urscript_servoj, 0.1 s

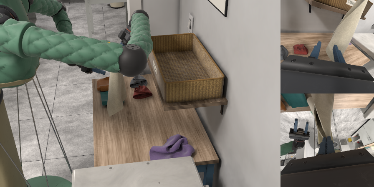R joints 81 24 -90 107 117 -101 74, 553 41 1146, -60 -14 -79, 22 -98 0, 3. L joints 30 66 -87 140 -51 -50 98, 486 153 1001, 85 -48 -21, -49 -87 3, 40. Torso joints 857. Base. Camera 495 -1550 1871, 9 85 -52, 99 -12 -3
servoj([1.4222, 0.4137, -1.5740, 1.8692, 2.0491, -1.7559, 1.2888]) # right
rq_move(248) # right
servoj([0.5278, 1.1486, -1.5221, 2.4466, -0.8975, -0.8709, 1.7054]) # left
rq_move(163) # left
set_torso([0.857])
set_base([0.000, 0.000, 0.0000])

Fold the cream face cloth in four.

servoj([1.4219, 0.4143, -1.5734, 1.8698, 2.0496, -1.7549, 1.2896]) # right
rq_move(255) # right
set_base([0.000, 0.000, 0.0003])
